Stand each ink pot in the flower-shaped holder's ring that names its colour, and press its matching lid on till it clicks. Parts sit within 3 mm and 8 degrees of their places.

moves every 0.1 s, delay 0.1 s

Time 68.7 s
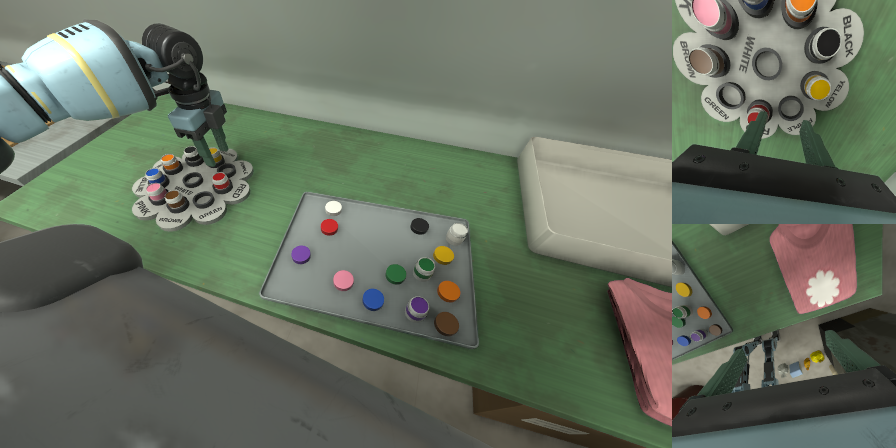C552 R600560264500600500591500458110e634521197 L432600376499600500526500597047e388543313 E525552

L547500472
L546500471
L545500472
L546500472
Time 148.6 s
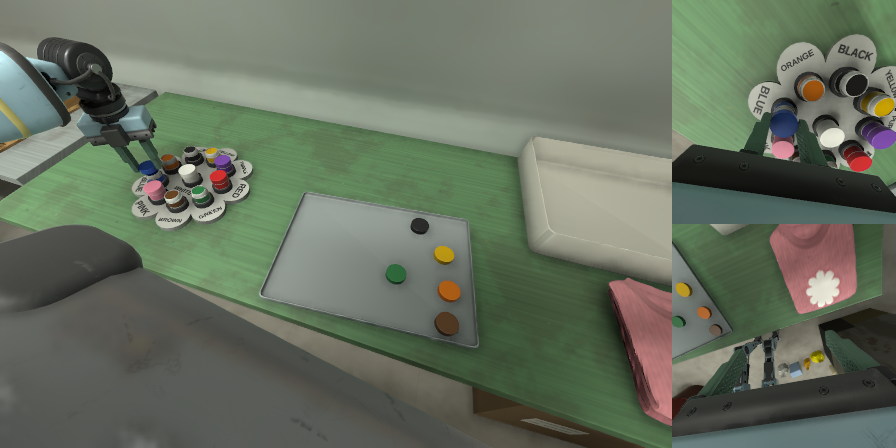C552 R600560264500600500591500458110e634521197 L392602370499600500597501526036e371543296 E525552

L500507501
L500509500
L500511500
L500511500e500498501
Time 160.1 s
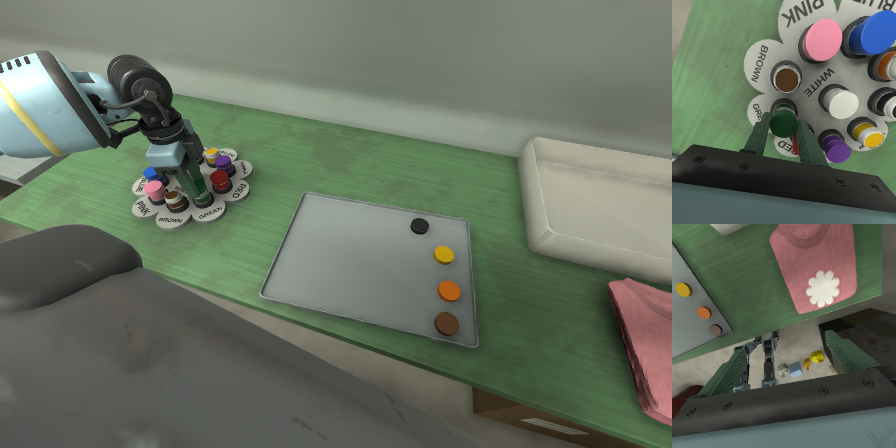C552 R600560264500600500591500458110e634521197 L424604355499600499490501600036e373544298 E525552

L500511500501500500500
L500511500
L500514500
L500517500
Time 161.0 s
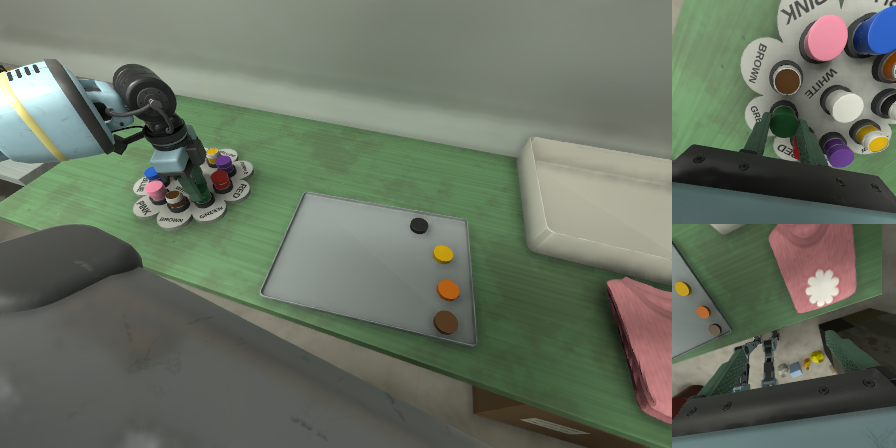C552 R600561265500600500591500458110e634521198 L424607356499600501490499600036e373545299 E525552

L500502500
L500497500
L500495500
L500495500
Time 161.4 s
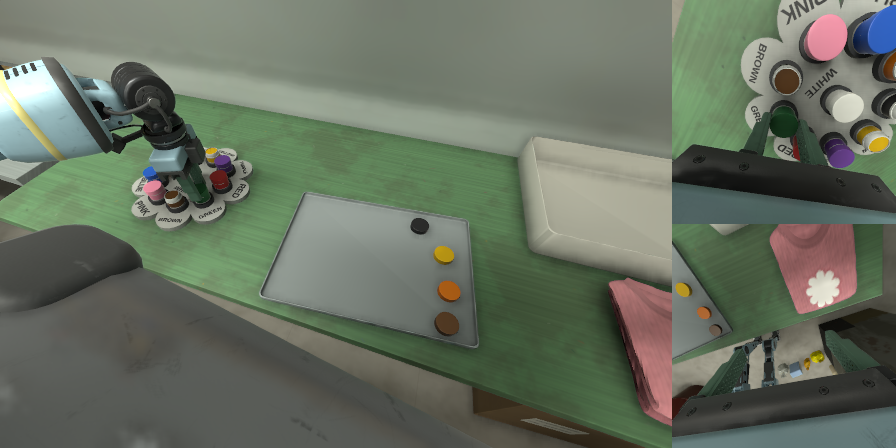C552 R600560264500600500591500458110e634521197 L424606355499600500490500600036e373544298 E525552

hold
L500499500
hold
hold
L500502500
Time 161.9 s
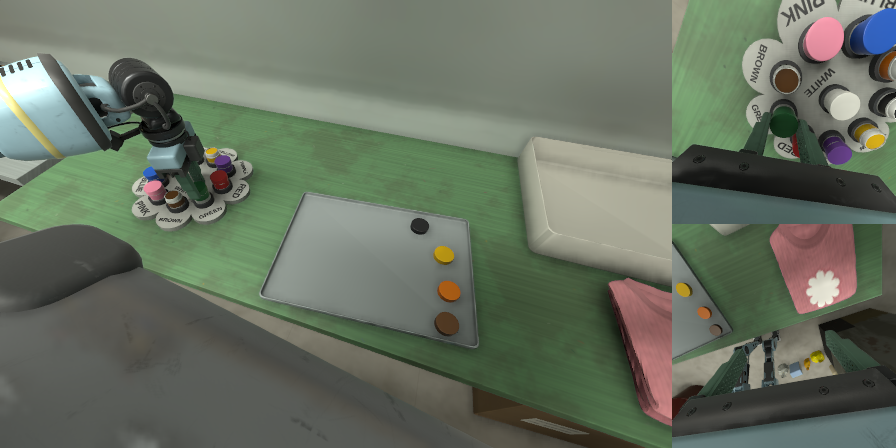C552 R600560264500600500591500458110e634521197 L424605355499600500490500600036e373544298 E525552

L500504500
L500505500
L500503500500500500511
hold
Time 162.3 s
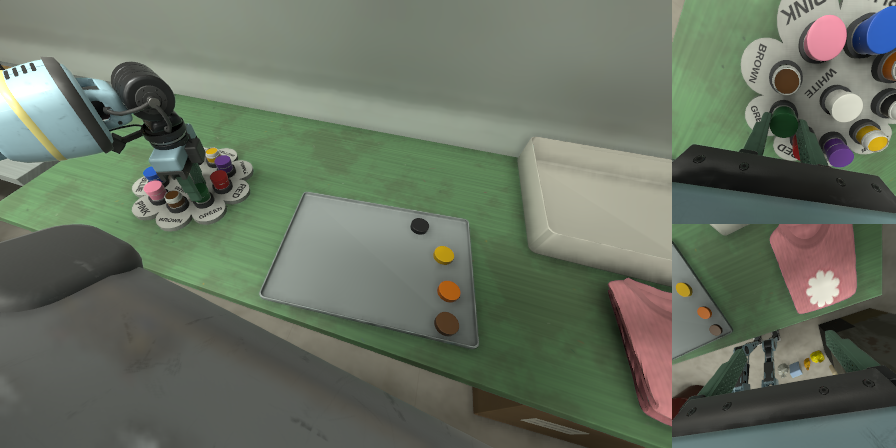C552 R600560264500600500591500458110e634521197 L424606355499600500490500600036e373544298 E525552

hold
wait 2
L500495500
L502489499
L509485498
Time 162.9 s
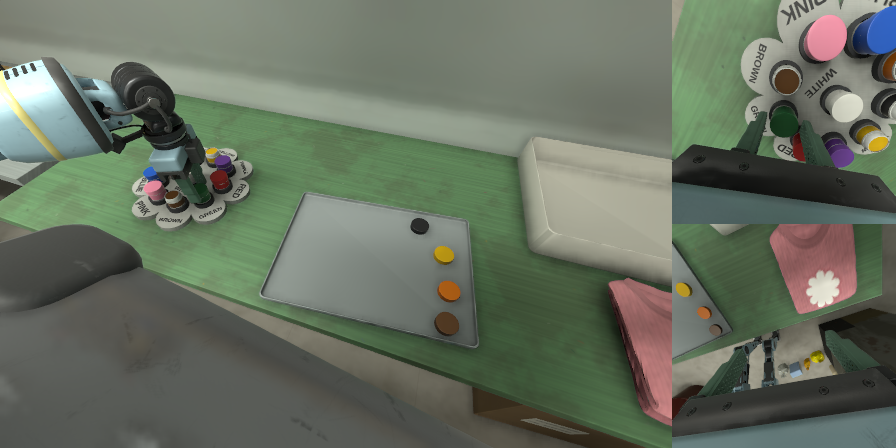C552 R600560264500600500591500458110e634521197 L424605355499600500490500600047e373544298 E525552

L518484498500502500500
L531490496500506500500
L542498494499509500500e519500521
L549503493499512500500
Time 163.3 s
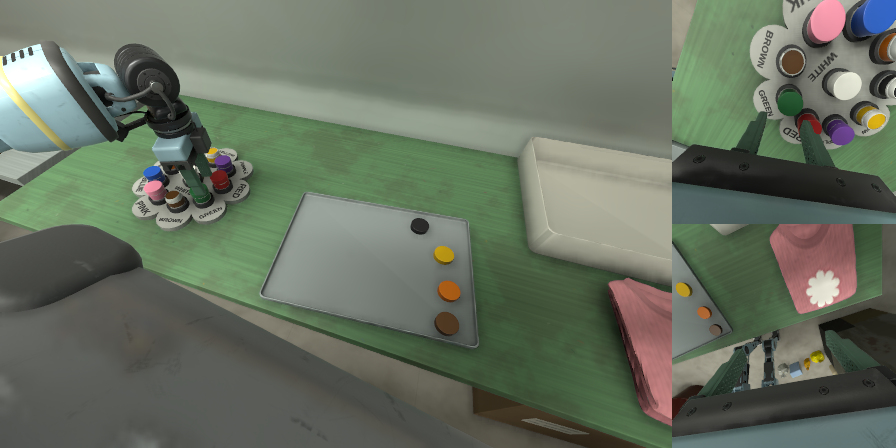C552 R600560264500600500591500458110e634521197 L431600354499600500494500600047e376544302 E525552

L552503493500514500500
L553504492500515500500
L552504492500515500500
L552504492500515500500
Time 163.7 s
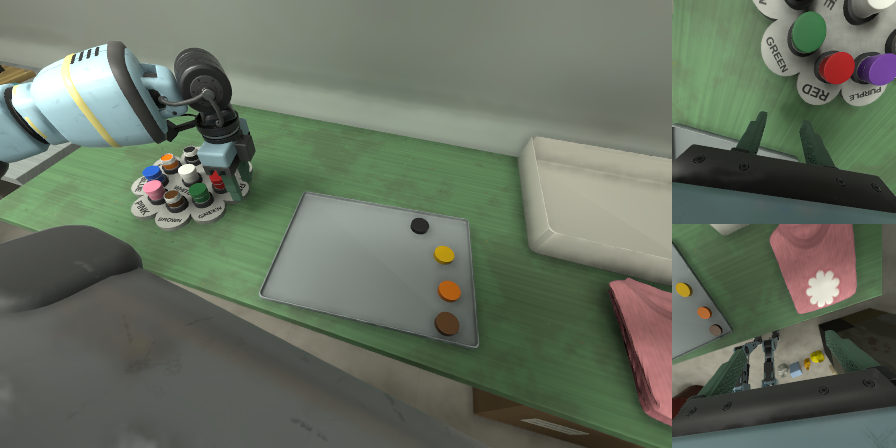C552 R600560264500600500591500458110e634521197 L453601351499600500514501599047e388545312 E525552

L552504492500515500500
L553503492500516500500e540502520
L552503493500515499500e543501518
L552503493500515499500e545501516
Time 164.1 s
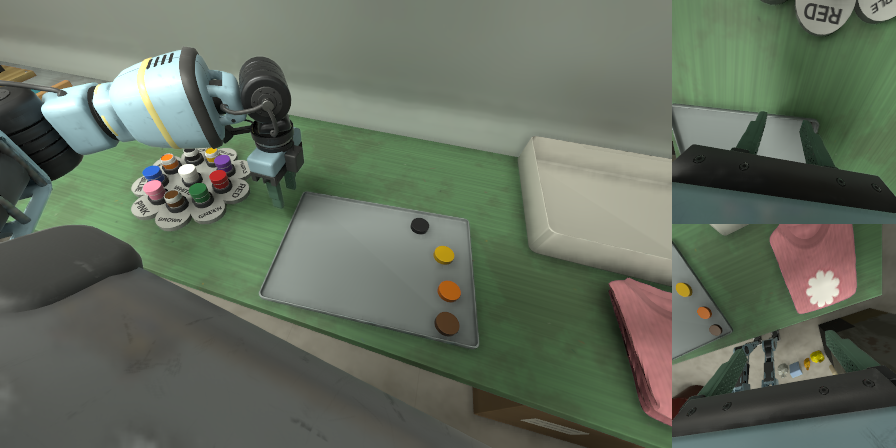C552 R600560264500600500591500458110e634520197 L473602348498600500533501594047e404547322 E525552

L552504492500515500500
L553503492500515500500
L553503492500515499500
L553504492500515499500
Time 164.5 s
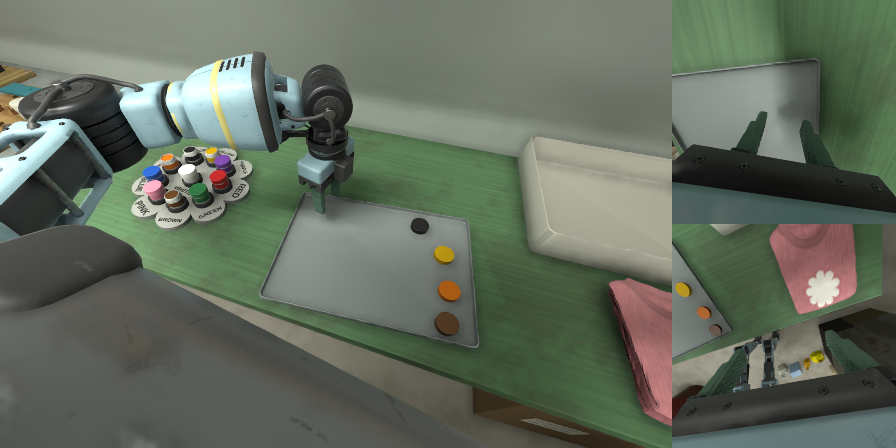C552 R600560264500600500591500458110e634521197 L498604345499600500556501583047e424548328 E525552

L552504492500515500500
L552503492500515500500
L552503493501515499500
L549504493501515499500
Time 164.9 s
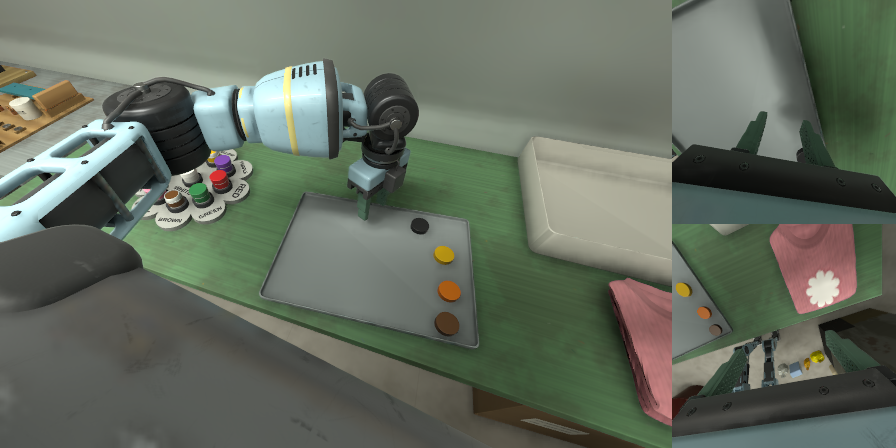C552 R600560264500600500591500458110e634521197 L518605342498600499571501570047e446550329 E525552

L543506494500515500500
L534508495500513500500
L525509496500510499500
L516507498500507499500
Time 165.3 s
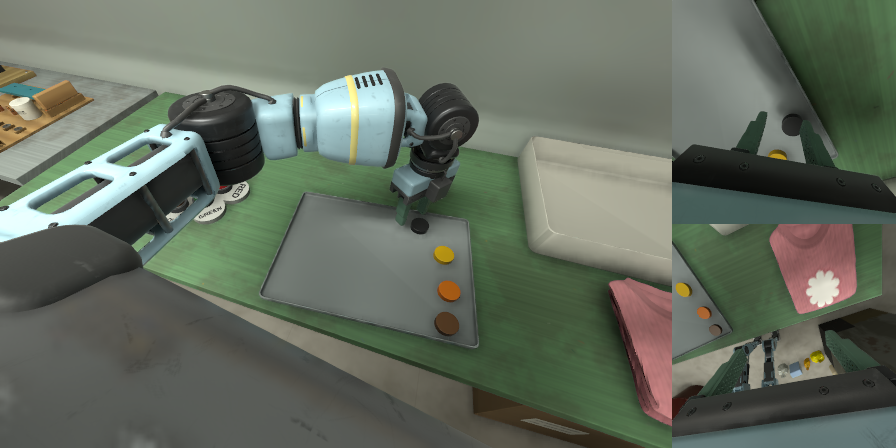C552 R600560264500600500591500458110e634521197 L539608340498600500586501551047e465550325 E525552

L508504499500504500500
hold
L501500500
hold
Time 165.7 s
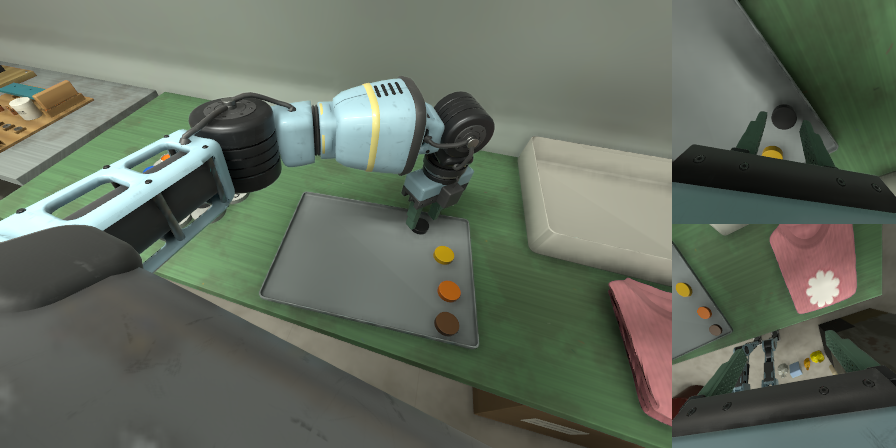C552 R600560264500600500591500458110e634521197 L544610339499600500589501545047e469551323 E525552

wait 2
L500504500
L500508500
L500511500
L501511500
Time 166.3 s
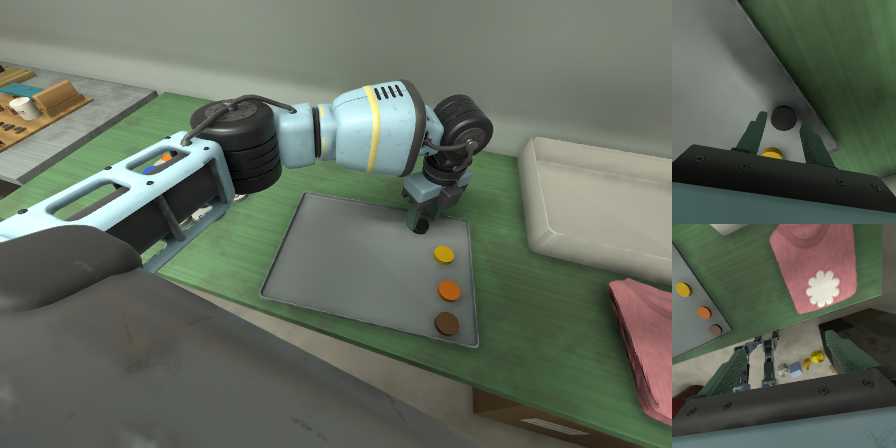C552 R600560264500600500591500458110e634521197 L544611339499600500589501545047e470552323 E525552

L500508500
L500504500
hold
hold
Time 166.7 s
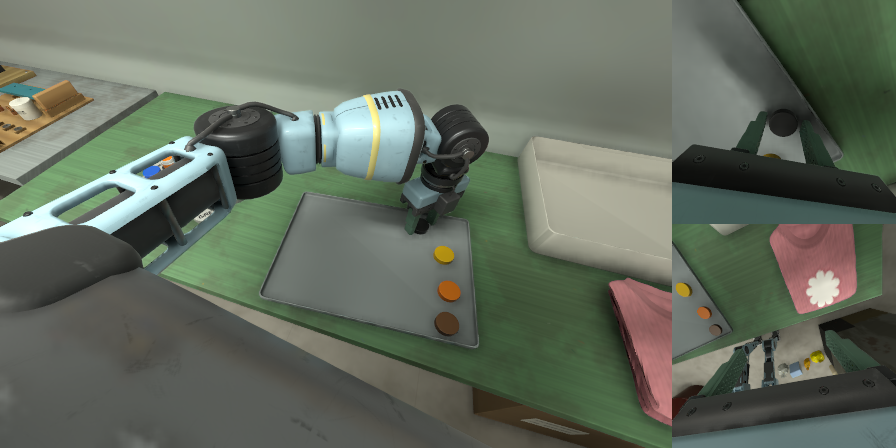C552 R600560264500600500591500458110e634521197 L544615339499600500589501545047e470554322 E525552

L500500500500500499483
hold
hold
hold
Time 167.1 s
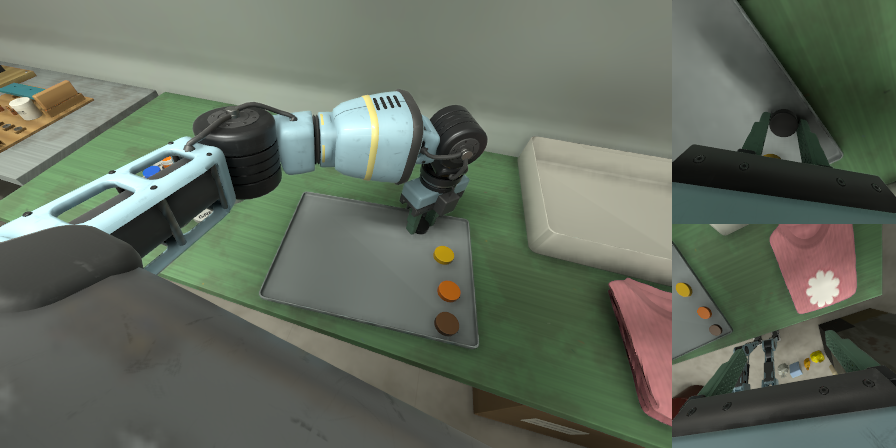C552 R600560264500600500591500458110e634521197 L544615339500600500589500545037e469554323 E525552

hold
L500495500500500500493
L498489501
L492483504
L483482507500499500500
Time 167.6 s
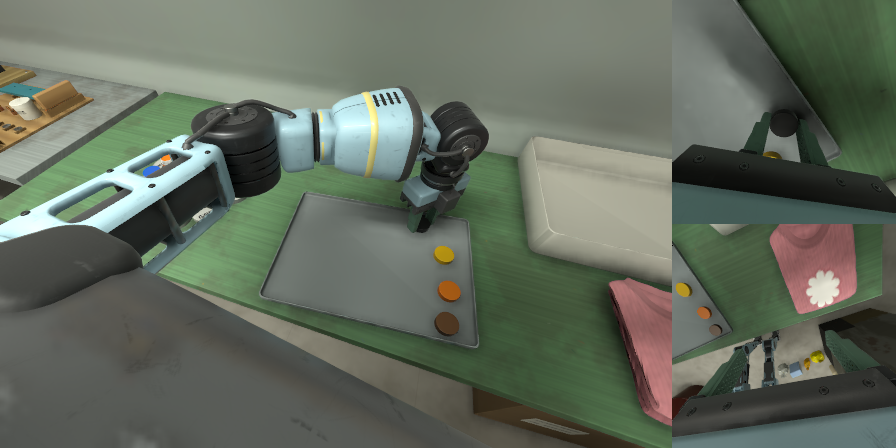C552 R600560264500600500591500458110e634521197 L544613339500600500589500545036e469553323 E525552

L470486512500497501500
L459493516500495501500
L453496518500493500500
L451497519500491500500
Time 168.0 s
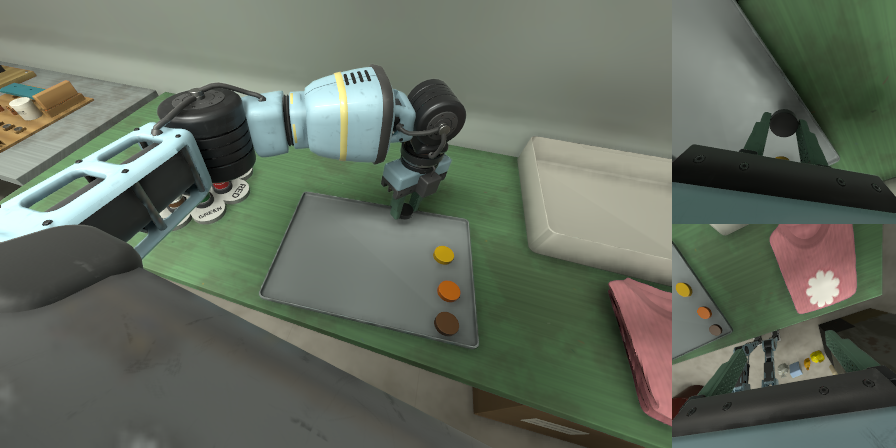C552 R600560264500600500591500458110e634521197 L532607344499600501587500549036e457550327 E525552

L450497520500491500500
L449497520500491500500
L450497519499491501500
L450497519499491501500
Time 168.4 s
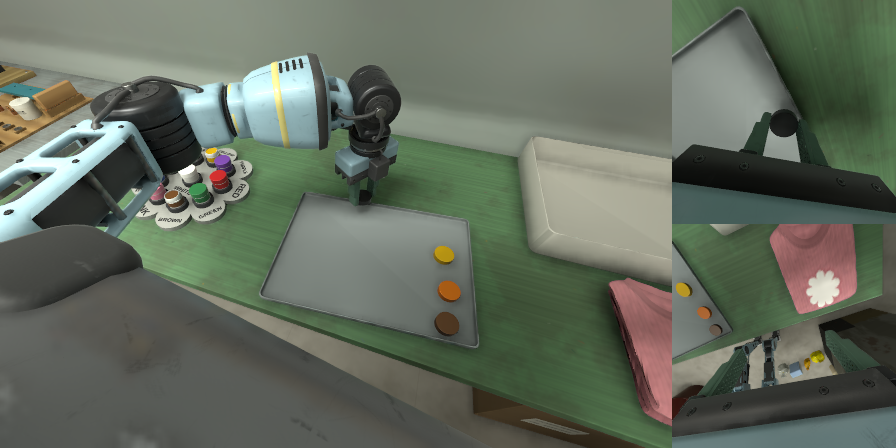C552 R600560264500600500591500458110e634521197 L513606351500600501581500558036e437549329 E525552

L450497520500491500500e459494495
L449497520500492500500
L450496520500492500500
L450497519500491501500
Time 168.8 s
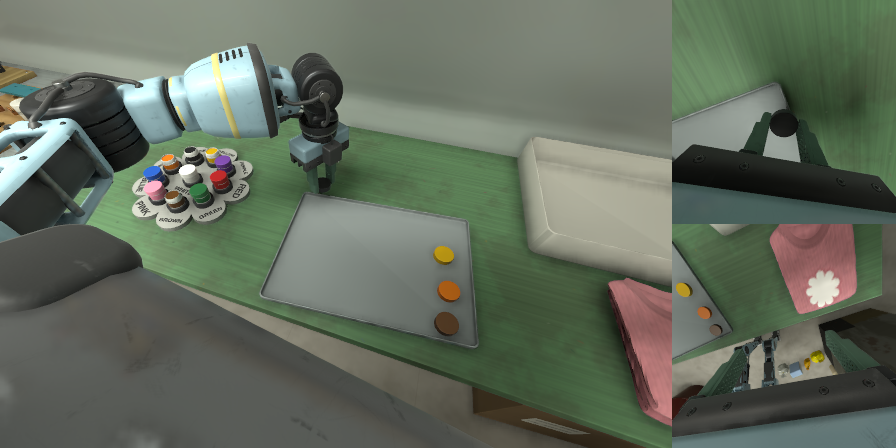C552 R600560264500600500591500458110e634521197 L492605359500600500573500569036e420548327 E525552

L450496519500491501500
L451497520500491500500
L451497520500491500500
L450497520500491500500
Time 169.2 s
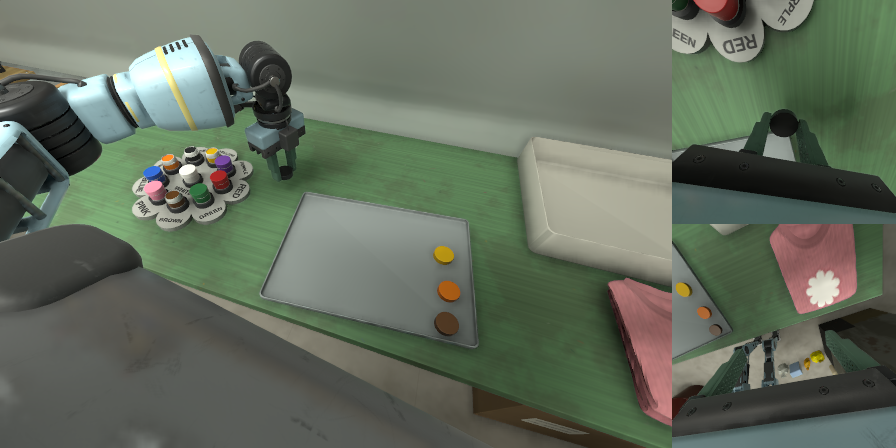C552 R600560264500600500591500458110e634521197 L470603367499600500563501578036e406547323 E525552

L449497520500491501500
L449497520501491501500
L451496519501492500500
L450496520500491500500e487494493
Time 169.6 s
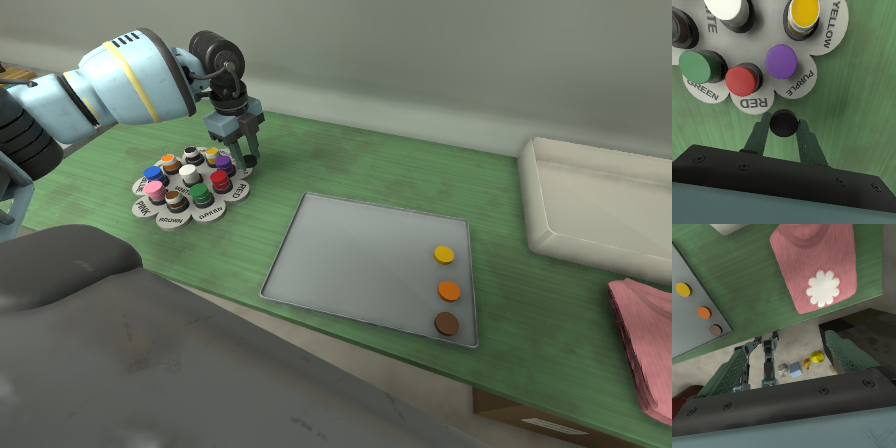C552 R600560264500600500591500458110e634521197 L445602376499600500551501586036e396546318 E525552

L449497520500491500500
L451497520500491500500
L455499518501491500500
L458501516501491501500
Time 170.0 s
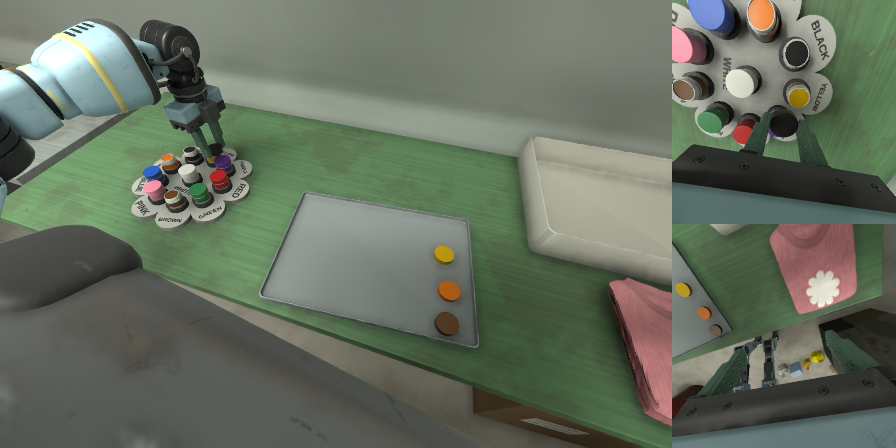C552 R600560264500600500591500458110e634521197 L424600385499600499539501592036e392544315 E525552

L466504513500493501500
L475505510500494500500
L485505507500496500500
L492503504
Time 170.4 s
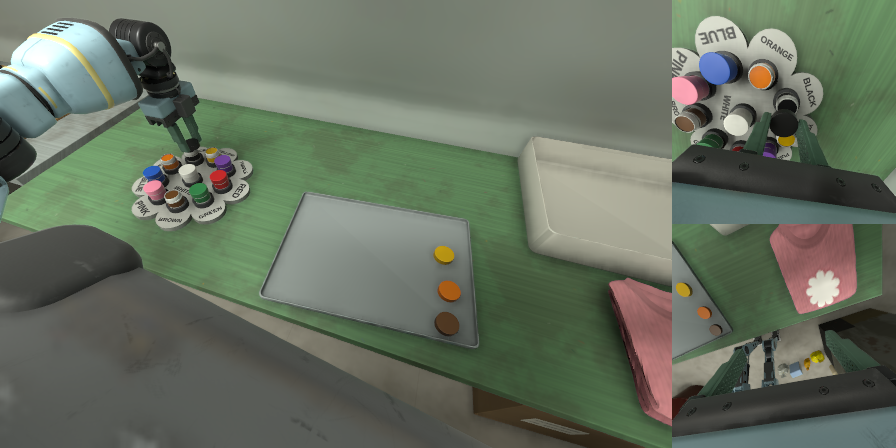C552 R600560264500600500591500458110e634521197 L409601390499600500528501596036e392545315 E525552

L497501501500499500500
L499500500
hold
hold
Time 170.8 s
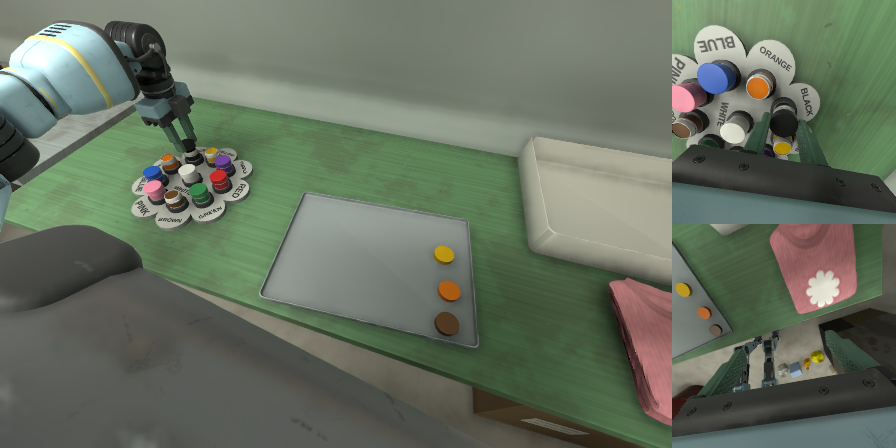C552 R600560264500600500591500458110e634521197 L406602391499600500526501596036e392545316 E525552

hold
L501502500
L501505500
L500508500
L500509500
L500510500
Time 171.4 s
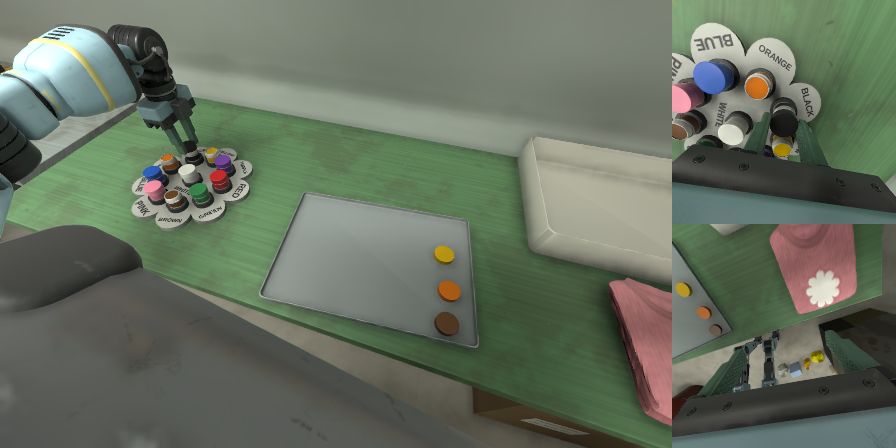C552 R600560264500600500591500458110e634521197 L407603391499600500526501596036e393546316 E525552

L500511500
L500511500
L500515500
L499518500
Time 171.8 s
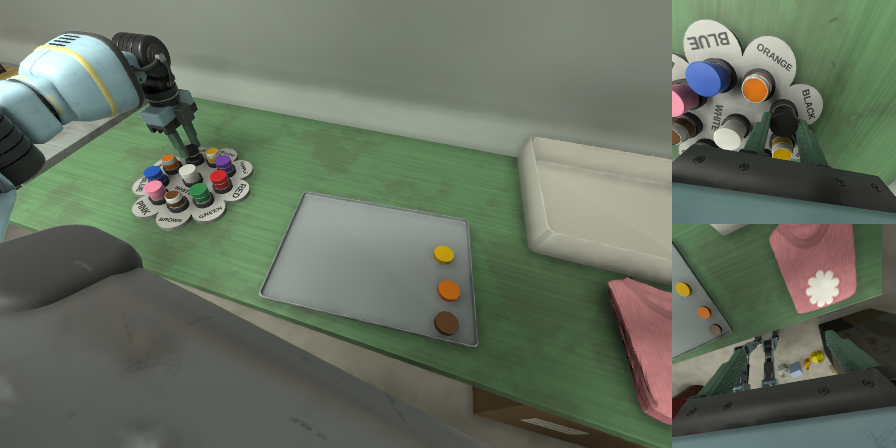C552 R600560264500600500591500458110e634521198 L407606392499600500526500597036e393547317 E525552

L500519500
L500520500
L500519500
L500514500
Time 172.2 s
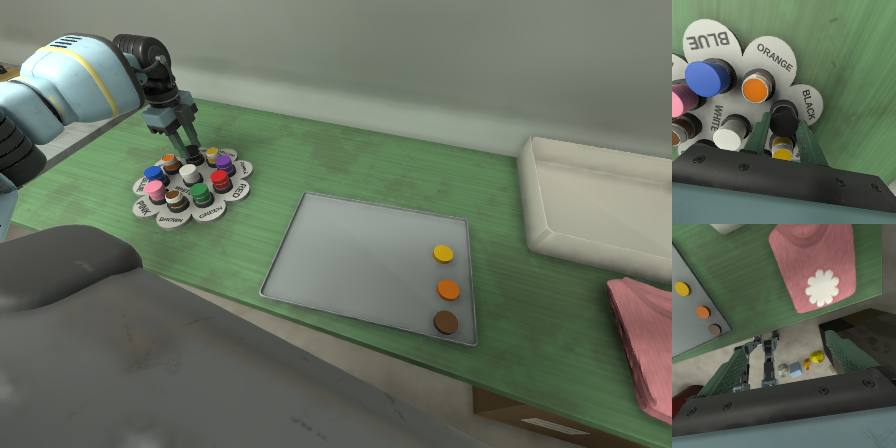C552 R600560265500600500591500458110e634521198 L406606392499600501526500597036e393547317 E525552

L500508500
L500502500
L500497500
L500495500
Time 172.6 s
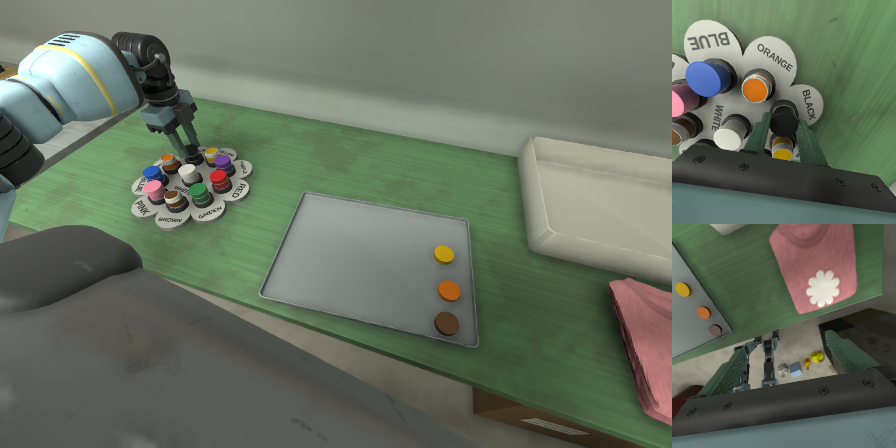C552 R600560264500600500591500458110e634521197 L407606391499600500526501597036e393547316 E525552

L500495500
hold
hold
hold
L500502500
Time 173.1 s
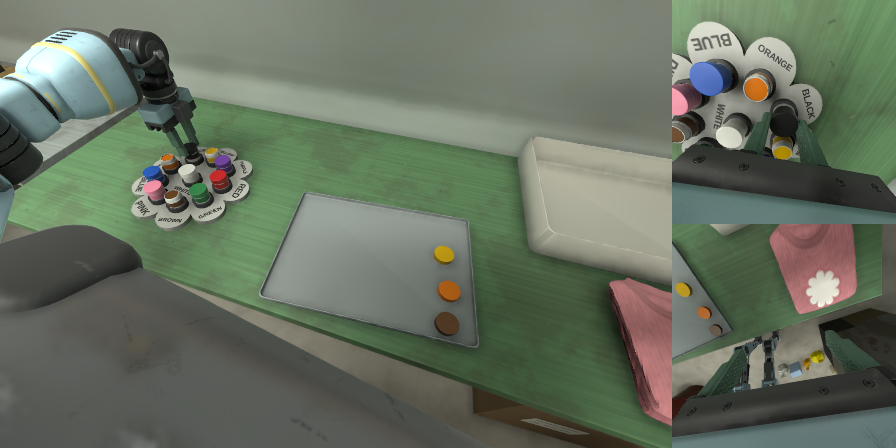C552 R600560264500600500591500458110e634521197 L407604391499600500526501596036e393546316 E525552

L500504500
L500504500
L500503500500500500511
hold
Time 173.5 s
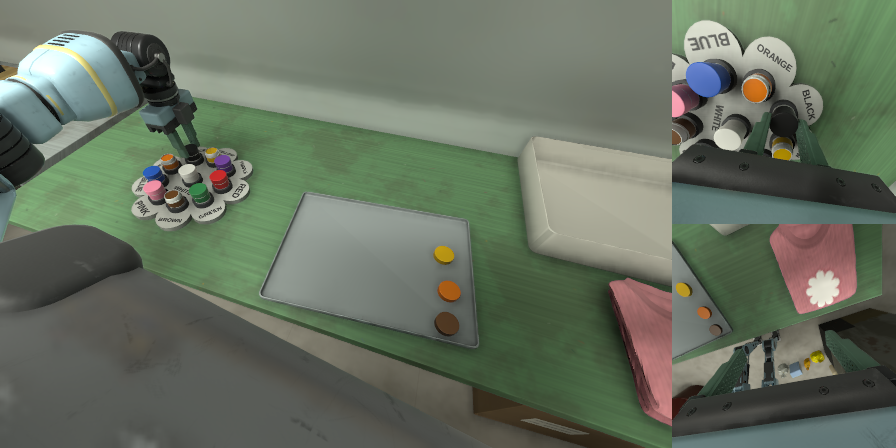C552 R600560264500600500591500458110e634521197 L407606391499600500526501596039e393547316 E525552

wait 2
L500499500
L500495500
L502489499
L508484496
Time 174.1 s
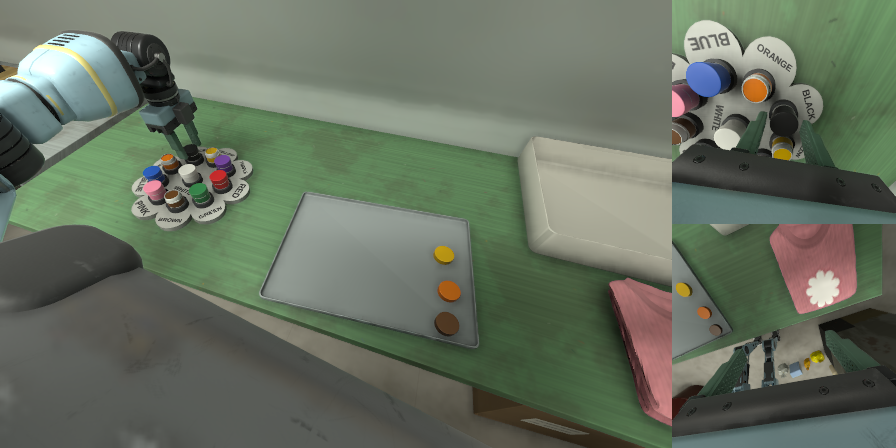C552 R600560264500600500591500458110e634521197 L407606391499600500526501596047e393546316 E525552

L517483492
L529490485500501501500
L540498480e494497495
L546502477500501500500e498498499
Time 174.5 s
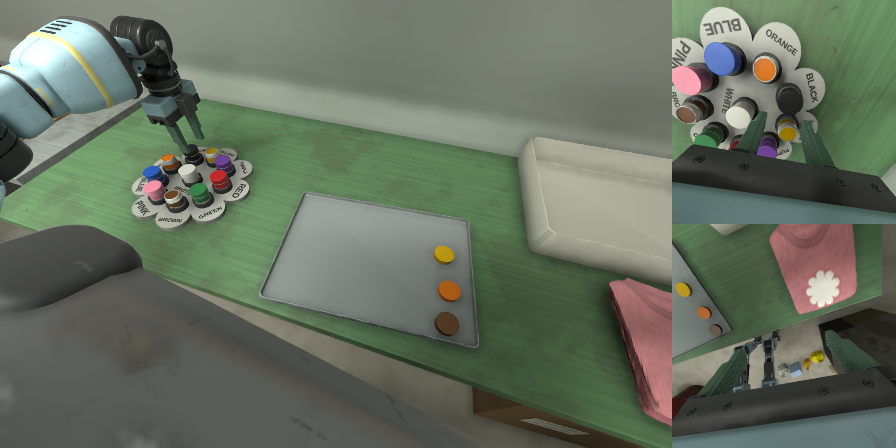C552 R600560264500600500591500458110e634521197 L412599389499600500526500596047e391545315 E525552

L549502476500502499500
L549504475
L550504475499501500500
L550503476499502500500
